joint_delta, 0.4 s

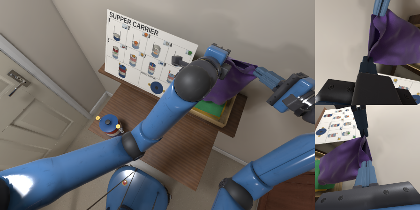R joints 19 47 98 67 -93 77, 680 -202 661, 56 78 -27, 43 0 90, 2. L joints -33 49 104 -20 -90 -76, 677 -78 666, 89 -17 -43, -43 0 -90, 2. Torso joints 841. Base. Camera 293 -51 1037, 36 17 -92, 47 -88 2

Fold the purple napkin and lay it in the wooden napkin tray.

R517474584520479542501 L475481572480461491501 B500500500
